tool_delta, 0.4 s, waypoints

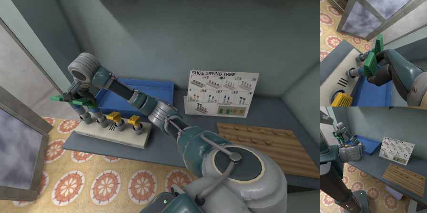R -338 388 382, 3 98 18, -98 -1 21, 41, tips 14 17 124, 24 73 125, 7 74 125, -10 43 56, -22 42 50. Base. Head -37 48. Camera 1476, 0 75 67, 100 0 0

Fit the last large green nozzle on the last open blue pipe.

R500502501501500501485t503526494i499487497m500489497r500500500l500500500 B500500500
